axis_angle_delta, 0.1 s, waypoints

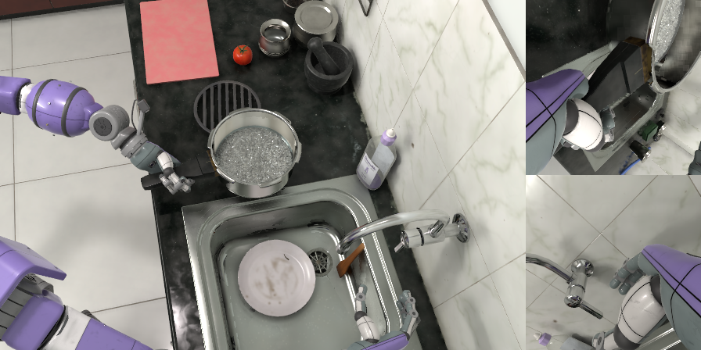R 445 -712 260, 88 42 -21, 41 -91 -9, 63, tips 15 8 124, 21 85 125, 4 85 125, -13 86 121. L 452 -258 156, -35 -92 18, -33 30 89, 0, tips 13 -60 110, 21 -46 95, 6 -39 64, -7 -32 61. Camera 132 -612 1180, 39 21 -90, 54 -84 4

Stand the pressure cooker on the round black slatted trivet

right position: 0.0 0.2 0.1; rotation: -0.30 -0.90 0.31 0.1; gripper: 6.4; thumb: -0.1 -0.1 0.0; index: 0.0 0.0 0.0; middle: 0.0 0.0 0.0; ring: 0.0 0.0 0.0
left position: 1.8 2.0 0.5; rotation: -0.41 -0.84 0.35 5.9; gripper: 0.0; thumb: 0.8 -2.4 -2.0; index: -0.2 1.5 -0.8; middle: 0.1 0.2 -0.5; ring: -0.2 -0.7 0.1
